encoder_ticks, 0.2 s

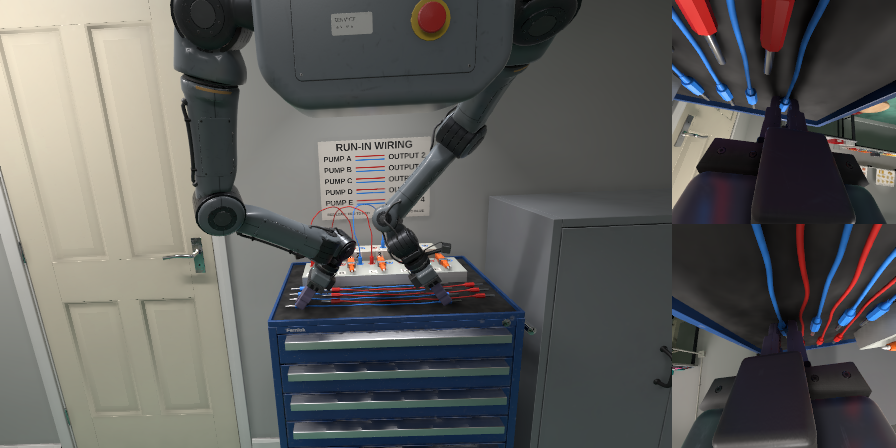R joints 59 3 -131 64 -75 -24 79, 348 -219 18, 2 -57 -82, 100 1 2, 13. L joints 15 17 -65 74 21 -97 -50, 353 192 18, 2 58 -82, -100 -2 -3, 13. Torso joints 781. Base. Camera -547 59 463, 97 2 -23, 1 -100 -5
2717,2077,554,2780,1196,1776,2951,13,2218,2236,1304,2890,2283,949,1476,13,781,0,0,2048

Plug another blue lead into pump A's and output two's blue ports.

2718,2078,555,2783,1195,1775,2952,0,2218,2237,1304,2892,2283,948,1476,0,781,0,0,2048
